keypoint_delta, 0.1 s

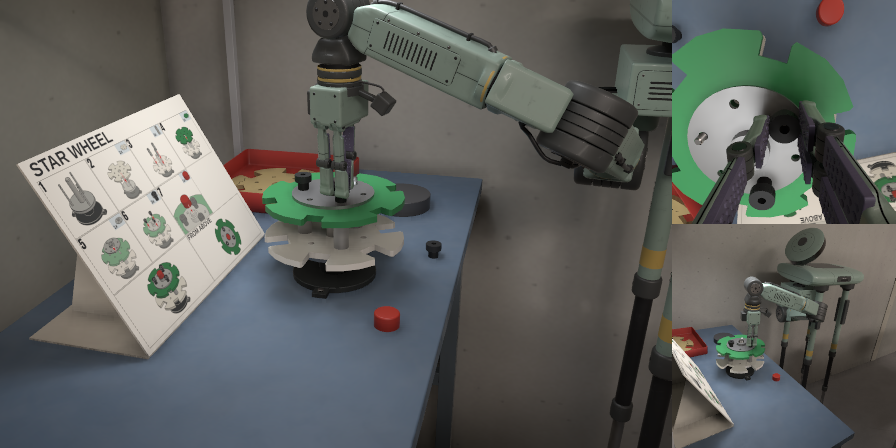R 2 338 962, 0 100 0, -51 0 -86, 25. Base. Camera 1380, -1 39 92, 100 1 0

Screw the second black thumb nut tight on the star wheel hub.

R500500499511500481489500519 B500500500
